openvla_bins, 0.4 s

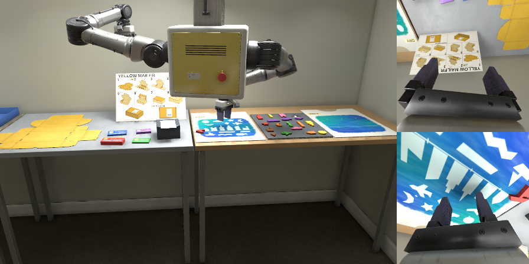R 143 -82 1716, 1 93 37, -69 27 -67, 51. L -396 -471 1677, 1 93 36, -98 -6 17, 94. Base. Camera 613, -1 -93 -36

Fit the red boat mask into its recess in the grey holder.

64 143 95 127 90 114 139 128 128 128 128 128 128 255 128 128 128
